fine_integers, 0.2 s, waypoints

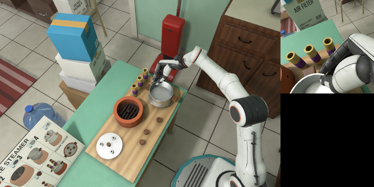R 690 -261 104, 13 72 -68, 88 -40 -26, 0, tips 21 55 176, 31 71 178, 5 76 178, -18 72 173, -39 73 155. Camera 356 289 1090, 32 -38 -87, -82 -57 -5
68955,-26071,10438,-21098,-11924,-6698,0,2070,5490,17629,3102,7086,17826,534,7629,17764,-1824,7188,17307,-3866,7319,15541

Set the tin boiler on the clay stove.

68910,-25336,13244,-21640,-11039,-6997,0,2513,8453,16435,2795,5527,17122,654,6901,17408,-1723,6685,17106,-3905,7367,15541
